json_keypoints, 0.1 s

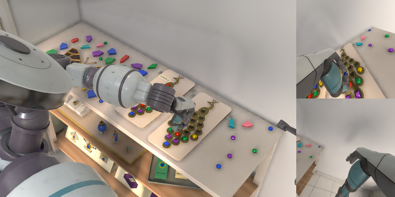R 719 -380 264, 0 0 -100, 100 0 0, 119, tips 21 -14 152, 30 130 154, 6 130 155. L 688 99 45, 0 0 -100, -98 -22 0, 4, tips 24 -39 133, 27 -71 136, 9 -55 79. Base. Camera 2 -543 1083, 45 56 -69, 77 -64 -1
{"right": {"points": [719.0, -380.6, 383.9, 649.6, -380.4, 263.8, 788.6, -380.4, 263.9], "thumb": [21.3, -13.5, 151.9], "index": [30.0, 129.6, 153.6], "middle": [5.7, 130.2, 154.5]}, "left": {"points": [688.3, 98.8, 165.2, 676.9, 96.0, 45.2, 699.9, 101.2, 45.2], "thumb": [24.1, -39.1, 133.2], "index": [27.0, -71.0, 135.6], "middle": [9.0, -55.3, 79.0]}, "base": [0.0, 0.0, 0.000]}

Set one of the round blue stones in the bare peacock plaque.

{"right": {"points": [719.1, -380.8, 383.6, 649.6, -380.7, 263.6, 788.6, -380.7, 263.6]}, "left": {"points": [689.4, 125.2, 159.2, 679.6, 122.8, 39.2, 699.1, 127.2, 39.2], "thumb": [24.9, -45.1, 131.0], "index": [28.0, -64.9, 132.7], "middle": [9.1, -55.6, 79.0]}, "base": [0.0, -0.1, 0.000]}
